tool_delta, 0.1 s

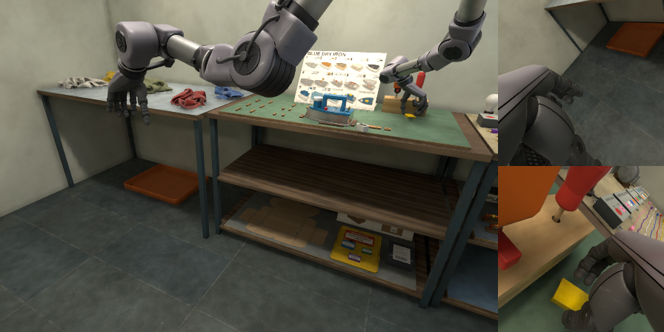R 753 320 1266, 0 100 -1, 98 0 -18, 43, tips 15 18 124, 23 76 125, 5 76 125, -11 40 66, -27 38 59. L -309 210 756, 0 100 0, 68 0 -74, 96, tips 15 12 123, 26 -105 124, 5 -106 125, -16 -106 122, -40 -102 103. Base. Camera 1141, 0 43 90, 100 -1 0

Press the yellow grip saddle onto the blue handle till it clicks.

R501501511499501500500t500500500i500500500r500500500 L500500500 B500500500
